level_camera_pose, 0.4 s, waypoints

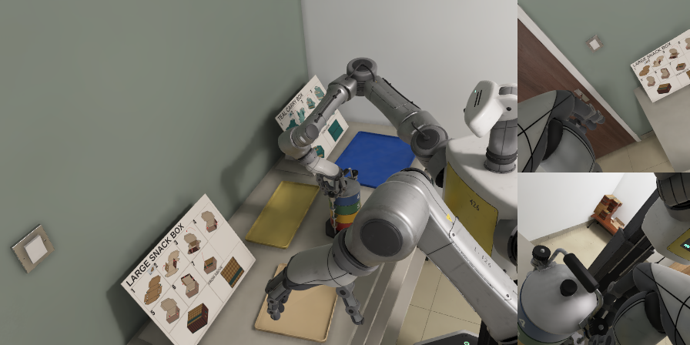R 94 996 1278, 0 100 1, 93 0 -36, 19, tips 16 33 135, 26 68 136, 7 68 136, -11 44 71. L 1 602 489, 0 100 1, 95 0 -31, 104, tips 9 10 133, 25 -112 135, 7 -113 135, -11 -113 131. Base. Camera 1995, -9 56 82, 99 15 0
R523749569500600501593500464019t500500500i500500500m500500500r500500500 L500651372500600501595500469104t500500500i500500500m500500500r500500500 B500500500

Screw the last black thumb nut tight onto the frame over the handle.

R524749570500600500568500426001t502525490i498485495m500487494r500500497
